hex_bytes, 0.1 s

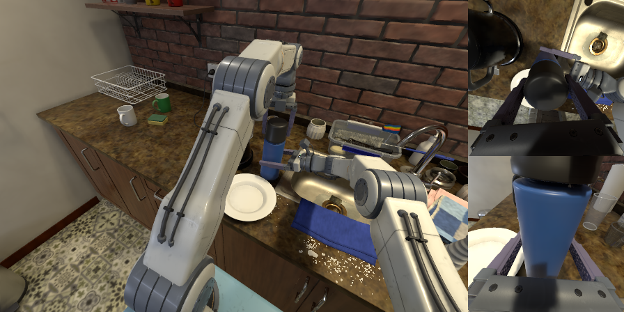R 134 521 612, -81 28 52, 54 0 84, 80. L 149 396 603, 0 100 0, 97 0 -23, 73. Camera 621, 0 65 76, 100 0 0

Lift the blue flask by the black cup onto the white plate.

7FF7FF7E88077FF7FD00080080080080080080037E
